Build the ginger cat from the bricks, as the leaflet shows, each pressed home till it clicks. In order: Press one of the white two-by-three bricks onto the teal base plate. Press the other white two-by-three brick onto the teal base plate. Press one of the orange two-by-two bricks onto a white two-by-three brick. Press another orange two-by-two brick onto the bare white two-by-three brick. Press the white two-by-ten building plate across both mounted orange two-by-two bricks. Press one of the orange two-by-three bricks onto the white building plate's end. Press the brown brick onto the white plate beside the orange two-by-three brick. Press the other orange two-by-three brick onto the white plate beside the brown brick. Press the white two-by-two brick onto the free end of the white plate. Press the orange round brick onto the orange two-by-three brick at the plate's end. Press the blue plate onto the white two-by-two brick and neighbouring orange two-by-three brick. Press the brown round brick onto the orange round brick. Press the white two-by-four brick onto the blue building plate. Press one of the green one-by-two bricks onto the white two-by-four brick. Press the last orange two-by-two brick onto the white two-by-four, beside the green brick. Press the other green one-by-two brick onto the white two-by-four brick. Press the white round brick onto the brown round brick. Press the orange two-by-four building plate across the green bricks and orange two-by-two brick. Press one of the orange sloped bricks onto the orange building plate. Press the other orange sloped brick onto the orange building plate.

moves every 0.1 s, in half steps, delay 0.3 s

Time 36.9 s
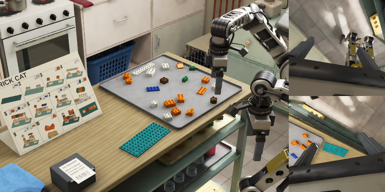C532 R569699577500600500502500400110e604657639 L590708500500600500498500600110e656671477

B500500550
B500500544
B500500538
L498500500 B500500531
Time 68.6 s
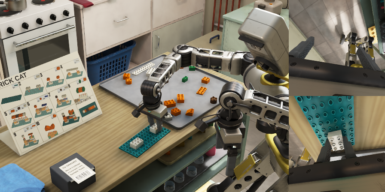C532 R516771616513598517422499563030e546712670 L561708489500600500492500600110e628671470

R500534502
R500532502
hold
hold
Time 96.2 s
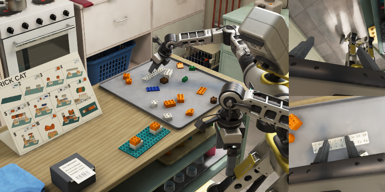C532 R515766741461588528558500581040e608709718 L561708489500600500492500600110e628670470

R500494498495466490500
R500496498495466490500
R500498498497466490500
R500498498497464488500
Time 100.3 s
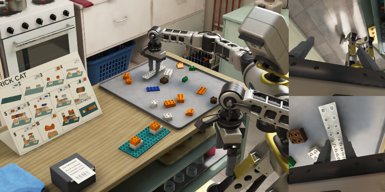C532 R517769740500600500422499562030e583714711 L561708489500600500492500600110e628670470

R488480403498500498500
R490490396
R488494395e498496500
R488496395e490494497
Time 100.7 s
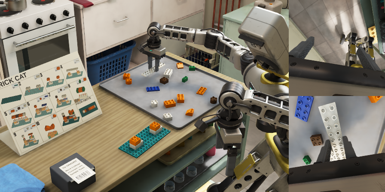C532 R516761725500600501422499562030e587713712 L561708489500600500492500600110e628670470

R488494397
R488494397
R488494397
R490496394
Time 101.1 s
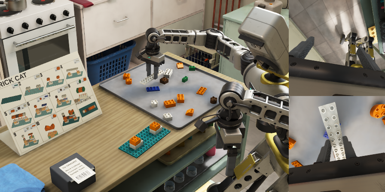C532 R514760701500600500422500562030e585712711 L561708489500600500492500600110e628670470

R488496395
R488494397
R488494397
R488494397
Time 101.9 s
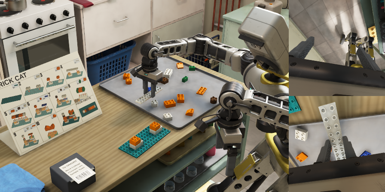C532 R509757655500600500422500563030e566714699 L561708489500600500492500600110e628670470

R488496397500502500500e448502435
R490498396e452496433
R490502398e456498429
R488498399
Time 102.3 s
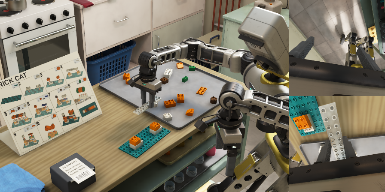C532 R507756632500600500422500563030e554713686 L561707489500600500492500600110e628669470

R488502409
R492510426
R495514448498500502500
R496520468
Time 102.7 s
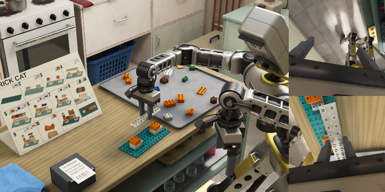C532 R505756610501600500422500563030e545713669 L561708489500600500492500600110e628670470

R497520484
hold
hold
hold
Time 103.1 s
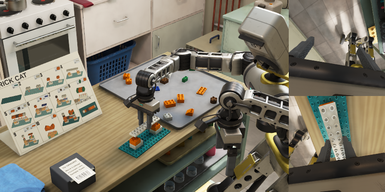C532 R505760602500600500422500563030e544715663 L561708489500600500492500600110e628670470

R502508498
R504514496502502500500
R504512496
hold
hold
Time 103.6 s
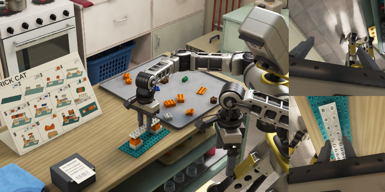C532 R505762602500600500423500563030e544715662 L561708489500600500492500600110e628670470

hold
R498500500
R498502500
R498504500
R500508500
R500510500
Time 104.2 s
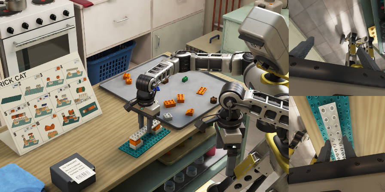C532 R505763601500600500423500564030e543716662 L561708489500600500492500600110e628670470

R500512502
R500516502
R500522502
R502526502
R502530502
R502534502
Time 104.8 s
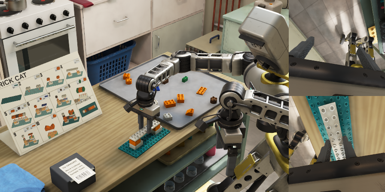C532 R505763601499600500423499564030e543716662 L561708489500600500492500600110e628670470

R502534502
hold
hold
R500516502
R500502502500498498510
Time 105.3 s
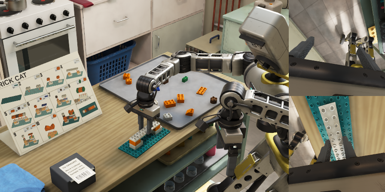C532 R505764601499600500423499564030e544716662 L561708489500600500492500600110e628670470

R500500500
R500498500500500498500
hold
R500496500
R502484500
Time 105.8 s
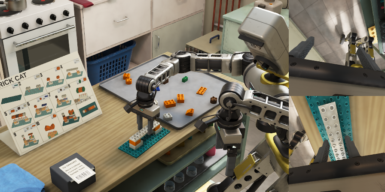C532 R505764602500600500422500563040e544716662 L561708489500600500492500600110e628670470

R502468504500502500500
R509462523500506500500
R521466545500510500503
R532476568500516500500
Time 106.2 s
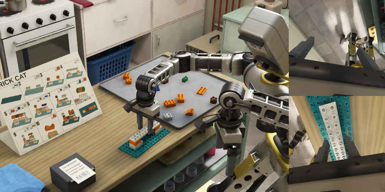C532 R505761602500600500423500563040e543715662 L561708489500600500492500600110e628670470

R539490584500522500500
R541500590500524498500
R541502590500522498500
R541506590500522498500
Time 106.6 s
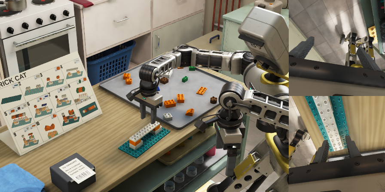C532 R510755613499600500429499571043e549713676 L561708489500600500492500600110e628670470

R543510590500522498500
R541514590500522500500
R541516590502522500500
R541518590502522500500
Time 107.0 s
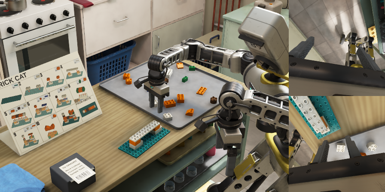C532 R519756633500600500443500582043e561714694 L561708489500600500492500600110e628670470

R539518586500522500500
R535520576500520498500
R530522562500516498500
R521526543500510500500
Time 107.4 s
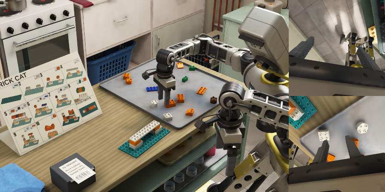C532 R527759653499600500458500591043e578714708 L561708489500600500492500600110e628670470

R512526525500506500500
R505516512
hold
hold
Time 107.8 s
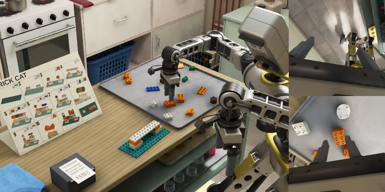C532 R533765665500600499467500595043e588714713 L561708489500600500492500600110e628670470

hold
R500520496
R502540496502500500500
R502538498
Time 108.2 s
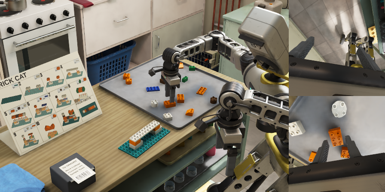C532 R533766666500600500468500595043e589714713 L561708489500600500492500600110e628670470

R500524500
R500512500
hold
hold
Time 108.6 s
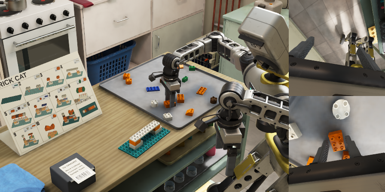C532 R533773666500600500468500595043e588716713 L561708489500600500492500600110e628670470

hold
R500500500500500500460
R500500500500500500460
R500500500500500500463
hold
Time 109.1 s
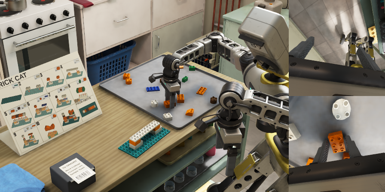C532 R533773666500600500468500595037e588716713 L561708489500600500492500600110e628670470

R500490500
R500472500
R495456490500498500500
R486446475500494500500
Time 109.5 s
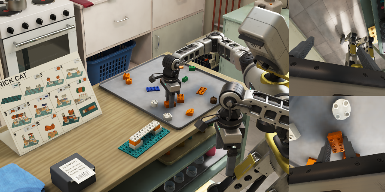C532 R533773666500600500468500595030e588716713 L561708489500600500492500600110e628670470

R473448450500488500500
R459462426500484500500e421498461
R453472411500482500500e409496445
R450474407500480500500
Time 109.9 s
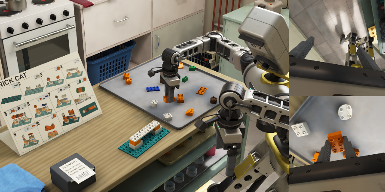C532 R530762660500600500463500593030e582715710 L561708489500600500492500600110e628670470

R452478407500480500500
R450480407498480502500
R450484407498480502500
R450490405500480500500
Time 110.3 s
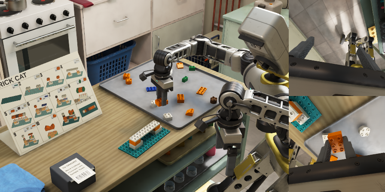C532 R520756640501600501450500587030e563714696 L561708489500600500492500600110e628670470

R450498405500480500500
R450500405500480502500
R450500407498480502500
R452500409498480500500
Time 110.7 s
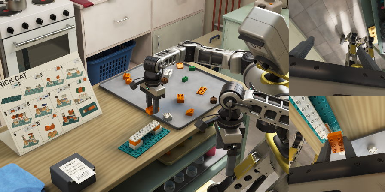C532 R510754618501600500438500578030e549713677 L561708489500600500492500600110e628670470

R455504417500482502500
R462510432500486502500
R473516452498490502500
R482522471498492502500
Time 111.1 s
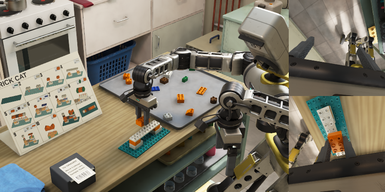C532 R500754598501600500427500568030e542711656 L561708489500600500492500600110e628670470

R491520487
hold
hold
R500500500
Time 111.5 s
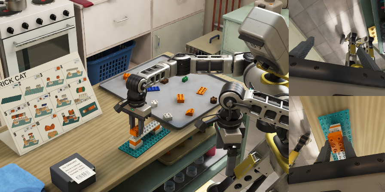C532 R496758591500600500423500563030e541712647 L561708489500600500492500600110e628670470

hold
R498504500
R498512500
R498514500
hold
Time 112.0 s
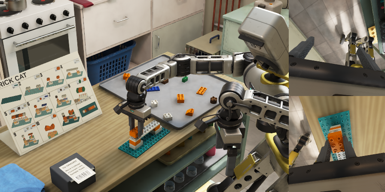C532 R496758591500600500423500564030e541712647 L561708489500600500492500600110e628670470

hold
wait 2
R502502500
R502506500
R500508500
